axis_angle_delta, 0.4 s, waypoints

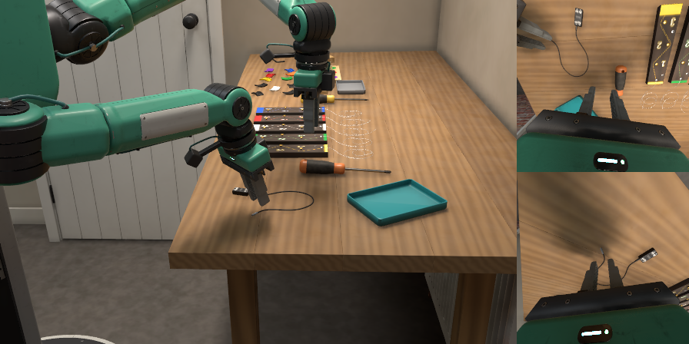R 487 350 40, 7 29 -96, -98 22 0, 20. L 485 522 138, -1 0 -100, -40 92 0, 29. Camera 1163 -373 541, -62 67 -41, 74 67 -4

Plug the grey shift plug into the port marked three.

right position: -0.1 -0.1 -2.8; rotation: -0.06 0.10 -0.99 0.1
left rotation: 0.39 -0.81 -0.45 0.1
